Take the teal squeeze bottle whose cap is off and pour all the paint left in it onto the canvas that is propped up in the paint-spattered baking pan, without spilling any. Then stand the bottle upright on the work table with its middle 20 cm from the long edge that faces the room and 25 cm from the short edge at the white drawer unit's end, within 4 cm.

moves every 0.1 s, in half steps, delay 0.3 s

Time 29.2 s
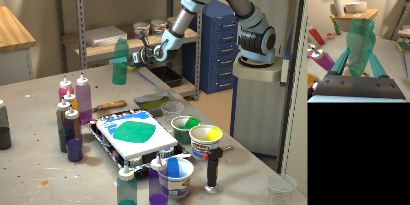C527 R466697734423535553561515578057e563598694

R492518609507516494500
R493522607507516494500
R492530604505514494500
R493540602504512495500
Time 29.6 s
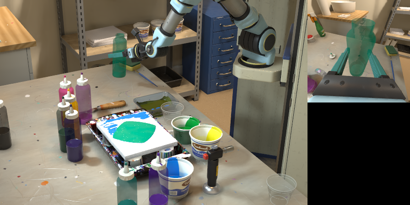C527 R464700758432535564570507571057e554602698

R493550596503512497500
R494564576503510497500
R496572556502506496500
R498566532
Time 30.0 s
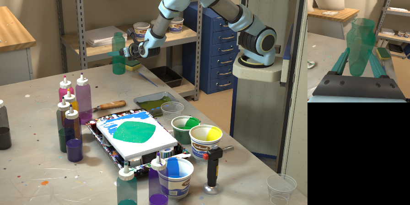C527 R462708780440534572577502563057e542610703

R500556515
R502540505
R503524503
hold
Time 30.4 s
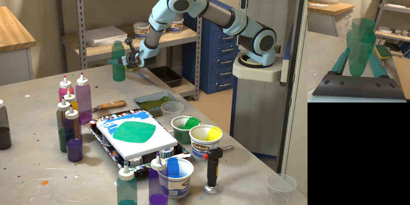C527 R461724791444535575580500560057e528626708

hold
hold
hold
hold
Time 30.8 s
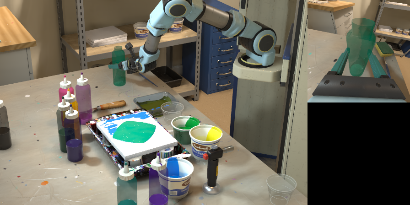C527 R461727791443535575580500560057e527628709

R499498497
hold
hold
hold
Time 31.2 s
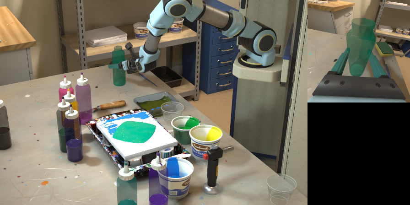C527 R461727791443535575580500560057e527628708

hold
hold
hold
hold
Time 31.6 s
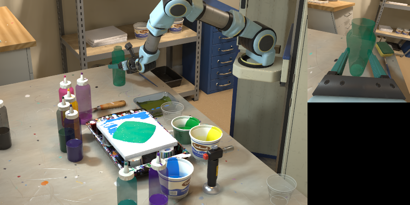C527 R461727791443535575580500560057e527628708

hold
hold
hold
R502500501500500500523
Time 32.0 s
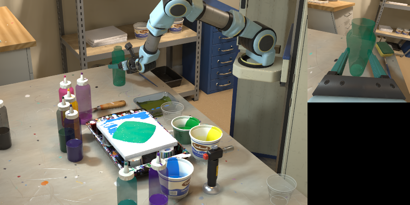C527 R461727791443535575580500560057e527628708

hold
hold
R500498500
hold
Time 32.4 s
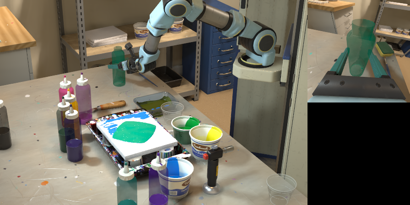C527 R461727791443535575580500560063e527628708

hold
R503498499
R507494494
R514490484
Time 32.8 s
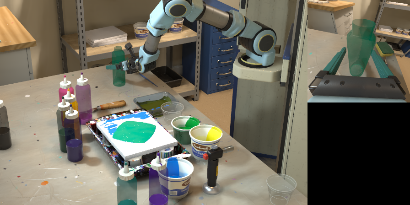C527 R461727791443535575580500560080e527628708

R522484471
R532478460
R539470449
R544464443
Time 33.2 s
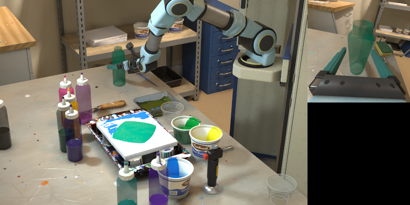C527 R463726789443535575580500561080e528627707

R544458443
R541454449
R532454460
R521460472
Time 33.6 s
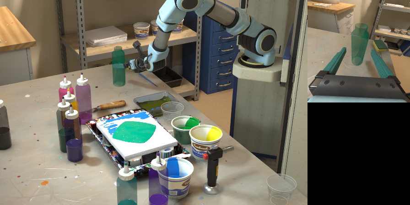C527 R473718776443535575580500561080e539617699

R514472484
R508482493
hold
hold
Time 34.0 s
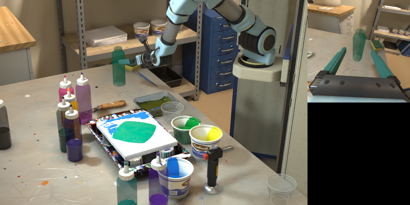C527 R477711769443535575580500561080e546610697

hold
hold
hold
hold
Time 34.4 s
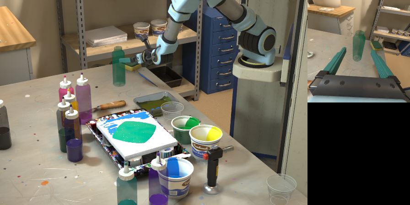C527 R478710769443535575580500560080e548608697

R499498502
hold
hold
hold
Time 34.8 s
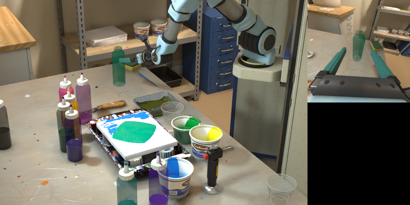C527 R478710769443535575580500560080e548608697

hold
hold
hold
hold
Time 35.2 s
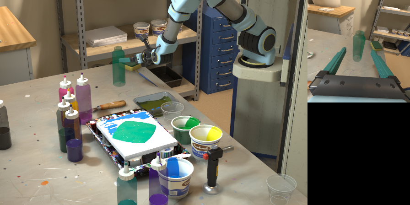C527 R478710769444535575580500560080e548608697

hold
hold
hold
hold
